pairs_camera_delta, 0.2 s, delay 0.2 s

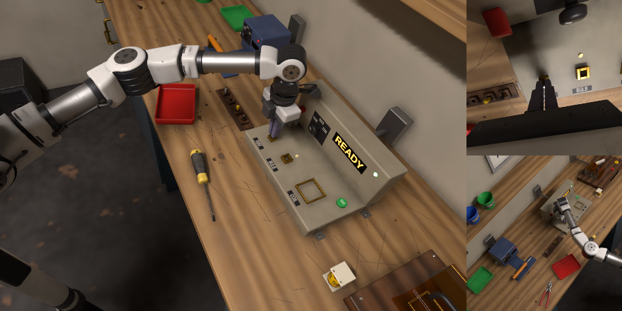R 115 -68 821, -6 61 79, 42 73 -53, 5. Camera 677, 8 -60 -80

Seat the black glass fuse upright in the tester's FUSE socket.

position x=+0 y=+1 z=+2 rotation rx=-0.1 ry=-0.4 rz=+0.3 grip=+21
